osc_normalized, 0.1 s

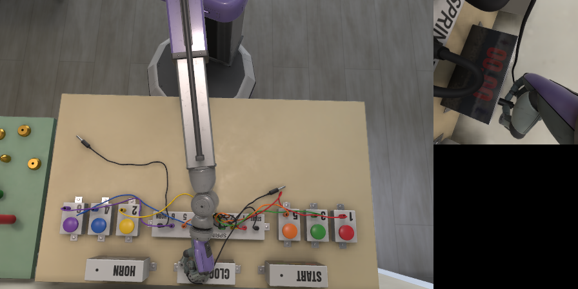R 884 365 114, 81 -38 -44, 45 89 5, 0, tips 14 37 105, 19 57 103, 7 33 70, -8 29 64, -17 31 56. Base. Camera 711 386 1120, -21 -9 -97, -38 92 0

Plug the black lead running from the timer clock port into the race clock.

[0.003, 0.001, -0.003, 0.000, 0.000, 0.000, 1.00, -0.012, -0.100, 0.057, -0.019, 0.100, 0.063, 0.000, 0.013, 0.045, -0.006, 0.006, 0.040, -0.007, 0.006, 0.021, 0.000, 0.000, 0.000]
